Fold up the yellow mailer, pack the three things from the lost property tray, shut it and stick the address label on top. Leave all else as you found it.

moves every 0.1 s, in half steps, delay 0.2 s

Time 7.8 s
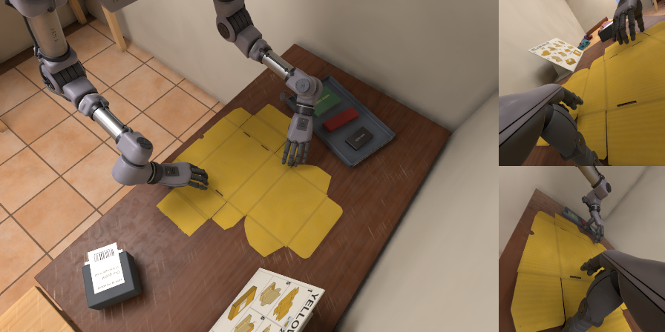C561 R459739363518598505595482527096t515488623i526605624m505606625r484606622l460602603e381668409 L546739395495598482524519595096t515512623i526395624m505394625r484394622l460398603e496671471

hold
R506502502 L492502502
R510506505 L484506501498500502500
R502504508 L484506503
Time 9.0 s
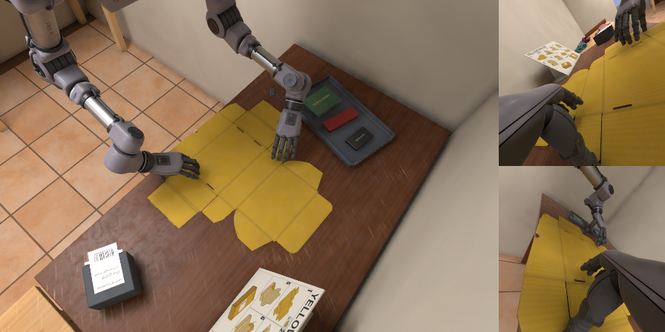C561 R451739374518598505594481527096t513488623i526605624m505606625r484606622l460602603e374664417 L537739400495598481525519595096t513513623i526395624m505394625r484394622l460398603e487672477

Rt505501501 Lt505498501
hold
Lt506497501
Rt504502501
R496500506t502501501i500499501m500498500r500498500l500499501 L494500504t503496501i500501500m500502500r500502500l500501501
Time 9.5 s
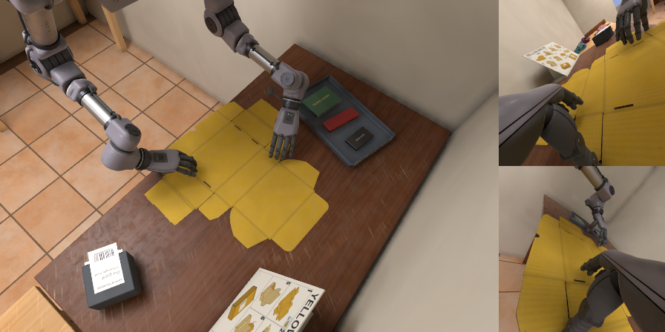C561 R450739375518598505594481527096t514487623i526605624m505606625r484606622l460602603e372662419 L536739401495598482525519595096t514513623i526395624m505394625r484394622l460398603e486672479

R496486506502498498500t501501500i500495501m500495500r500495500l501496502 L487480513498502504500t501494502i500505501m500505500r500505500l501504502
R496470502502492496500t499501500i499492501m500492500r501492500l501494503 L478456527496508504500t499491502i499508501m500508500r501508500l501506503
R492462500504484492500t499500500i499491500m500490500r501490500l502493503 L465456550492516504500t499490501i499510501m500510500r501510500l502507503
R482464499507478490500i499494499m500489500r501489500l501494503 L448468573490522505500t499489500i499510500m500511500r501511500l501506503
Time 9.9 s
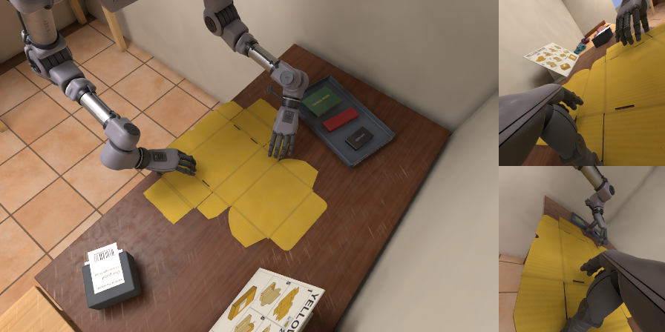C561 R449738376518598506594481528096t516488623i526603625m505604625r484604622l461600604e371662419 L534737403494598481526519595096t516510624i526397625m505396625r484396622l461400604e485672480

R470472498507474490500m500489500r501489500l501494502 L439482585490524505500t500490500i499510500m500511500r501511500l501506502
R466478498505474490500i500496499m500489500r501489500l501494502 L437488591492526506500t500490500i499510500m500511500r501511500l501506502
R462488498504474492500i499493499m500489500r501489500l502492502 L437494589492524506500t500490500i499511500m500511500r501511500l502508502
R460498500506472492500i499491500m500489500r501489500l502491501 L437498591490524505500t500489500i499511500m500512500r501511500l502509501
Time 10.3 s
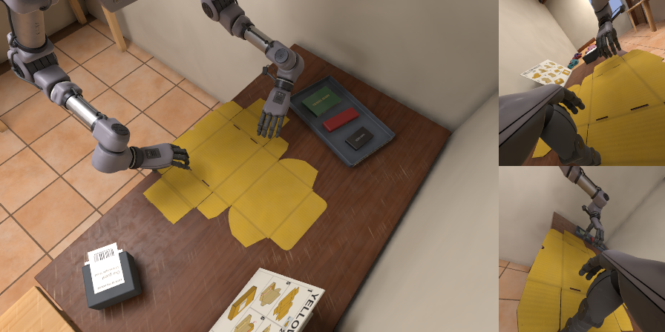C561 R445730376523597512587474542089t515487623i525592626m505591625r485591622l462593608e362660410 L524729417489597477539526588073t515497625i524409626m505409625r485409622l462407608e482669498

R462510498507474490500i499490500m500488500r501489500l502490501 L437504587490524507500t500490500i499511500m500512500r501511500l502510501
R470520496505476490500i499489500m500488500r501489500l502490500 L441512583492524508500t500491500i499510500m500511500r501511500l502510500
R480524497504478492500i499489500m500495500r500495500l502490500 L454522566494522506500t500491500i499505500m500505500r500505500l502510500
R490522497504482494500i499493500m500496500r500496500l502492500 L469530546494516504500t500497500i500505500m500504500r500504500l502508500
